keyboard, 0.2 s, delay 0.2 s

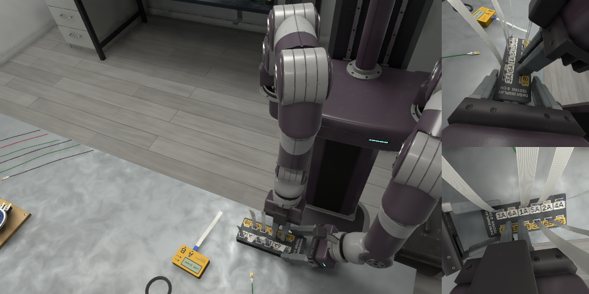R 73 847 403, -12 96 -25, -92 -1 40, 14. L 100 857 374, -76 56 34, 40 0 91, 70. Base. Camera 1685, -8 76 65, 99 10 0

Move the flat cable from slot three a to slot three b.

R> d6 s8 L> x10
